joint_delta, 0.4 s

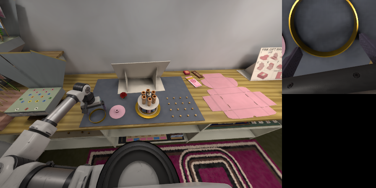R joints -91 85 94 106 96 88 149, 626 296 32, 0 0 -100, -27 96 0, 110. Torso joints 627. Base. Head -3 48. Camera 249 -4 617, 67 -4 -74, -5 -100 0

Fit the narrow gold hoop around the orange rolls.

R500497505499504496501488 B500500500
